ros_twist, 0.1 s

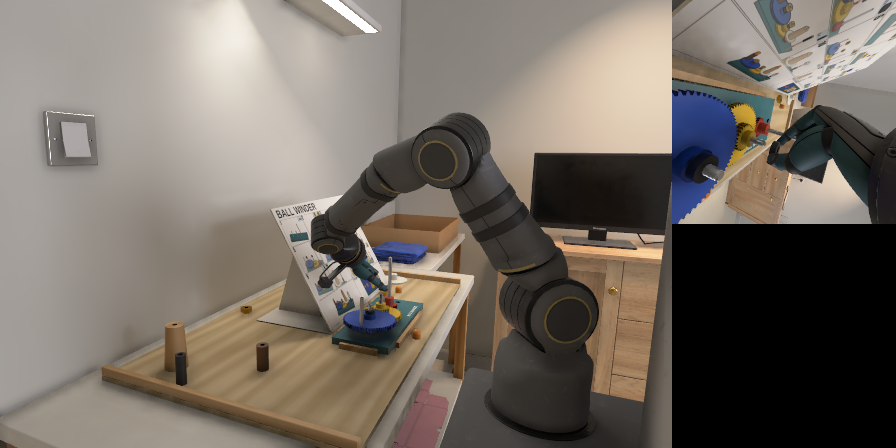R 385 -225 108, -63 -38 -67, 52 -85 0, 7, tips 13 25 105, 13 53 105, 6 37 56. Base. Camera 79 676 391, 42 -90 -15, -91 -42 1

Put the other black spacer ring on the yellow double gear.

twist: {linear: {x: 0.007, y: 0.007, z: -0.010}, angular: {x: 0.00, y: 0.00, z: 0.00}}
gripper: {position: 0.000}
thumb: {thumb_x: 0.000, thumb_y: 0.000, thumb_z: 0.000}
index: {index_x: 0.000, index_y: 0.000, index_z: 0.000}
middle: {middle_x: 0.000, middle_y: 0.000, middle_z: 0.000}
cmd_vel: {linear: {x: 0.000, y: 0.000}, angular: {z: 0.00}}
